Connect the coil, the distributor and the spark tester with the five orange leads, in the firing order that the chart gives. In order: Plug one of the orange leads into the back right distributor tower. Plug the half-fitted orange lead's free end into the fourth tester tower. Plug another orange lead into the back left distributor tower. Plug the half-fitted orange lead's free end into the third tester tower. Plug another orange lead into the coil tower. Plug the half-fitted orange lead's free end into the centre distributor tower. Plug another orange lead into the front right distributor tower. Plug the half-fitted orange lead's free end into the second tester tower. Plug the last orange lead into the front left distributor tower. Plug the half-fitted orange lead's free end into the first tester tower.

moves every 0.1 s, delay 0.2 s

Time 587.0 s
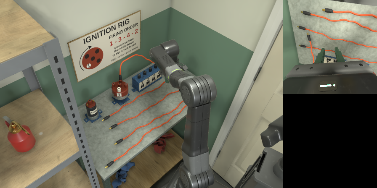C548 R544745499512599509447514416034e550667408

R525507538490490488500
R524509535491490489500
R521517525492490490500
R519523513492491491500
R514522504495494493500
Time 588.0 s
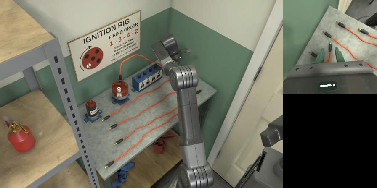C548 R564759521542590490477500403034e546685438

hold
hold
R500499498
R499499498
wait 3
R502504498500502500495
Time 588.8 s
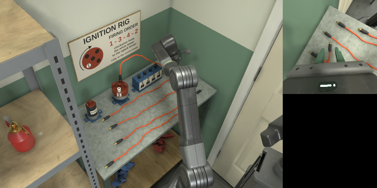C548 R563759521542590491477501403034e546685437

R504510498500505499500
R505515498499507499500
R505517498499508499500
R504516498500506499500
R503513498500504500500
R502511498500502500500
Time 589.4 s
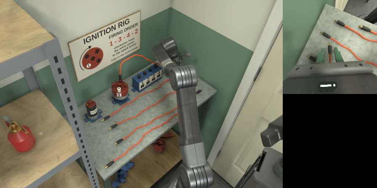C548 R565766521542590485466500406029e546689441

R502511498
R501511498
R502509498
R501505499
hold
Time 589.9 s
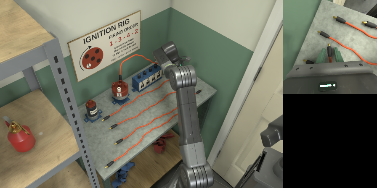C548 R566773520542589484464500407029e546690443

hold
R500498499500500500472
hold
hold
hold
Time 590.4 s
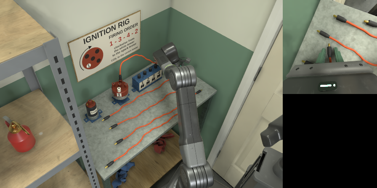C548 R566774520542589484464500407026e546691443

hold
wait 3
R500492499502501502500
R498483499504502505500
R495475500506503509500
R492473500507505511500
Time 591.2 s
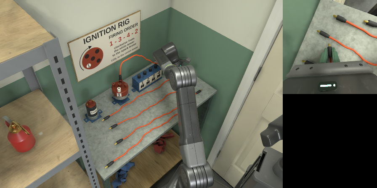C548 R566772520539591485463501407013e547688441

R490472500509506513500
R488471501510506515500
R488471501510505515500
R487472501510506515500
R485473501510506515500
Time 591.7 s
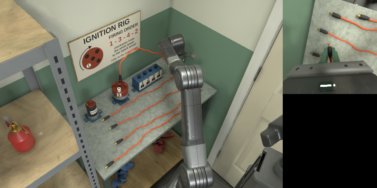C548 R562758521519598496454505411013e551681433

R484474501509506515500
R482477502510506514500
R480480502510505514500
R476483501510505515500
R474486501510506515500
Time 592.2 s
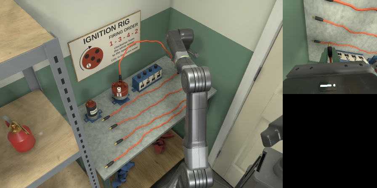C548 R552743523490598516442507419013e556672420

R471489501510506515500
R469492502510506515500
R469495505510506514500
R471499508510506514500
R475504513509505513500
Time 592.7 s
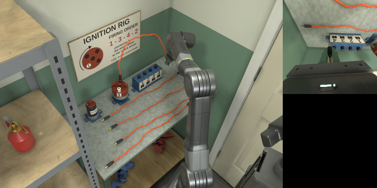C548 R536738525466587536431504427013e556667411

R480507515507504511500
R485507513506503508500
R490505509504502506500
R495502504502501503500
hold
